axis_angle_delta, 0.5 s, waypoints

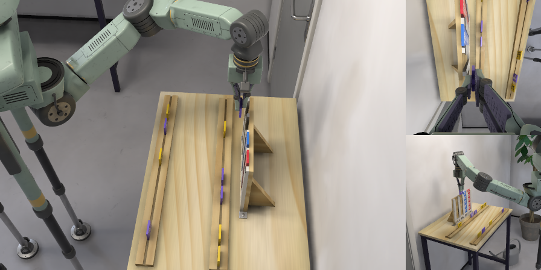R 728 -196 282, -1 0 -100, -92 38 1, 5. Base. Camera 368 -939 1156, 20 59 -78, 95 -32 0

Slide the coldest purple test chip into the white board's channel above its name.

position: 1.3 -3.0 -1.1; rotation: -0.37 -0.93 0.05 0.4; gripper: 0.0
base: 0.0 0.0 0.0
